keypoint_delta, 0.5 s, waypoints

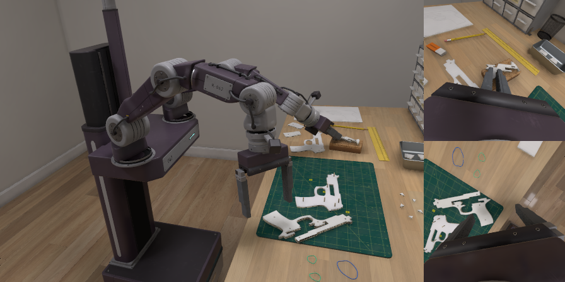R 103 476 674, 6 99 -13, -90 0 -44, 110. L 430 514 1137, 73 62 30, 38 0 -93, 11. Camera 565, -3 41 91, 100 7 0

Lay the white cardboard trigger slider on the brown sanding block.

R500500501503501501494500497 L500501499506501485494501515
